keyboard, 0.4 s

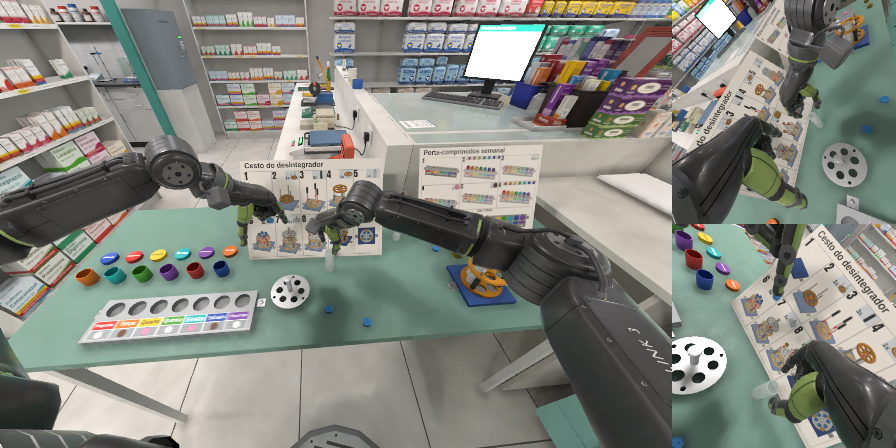R -19 444 428, 0 100 -1, -57 1 82, 26, tips 15 19 124, 15 75 125, 6 43 74, -10 40 66, -21 39 59. L -163 350 384, 0 100 0, -72 0 -69, 65, tips 15 7 124, 15 -101 125, 6 -43 74, -10 -40 66, -21 -39 59. Base. Camera 552, 0 65 76, 100 0 0

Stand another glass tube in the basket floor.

R> d2 x1 L> x1
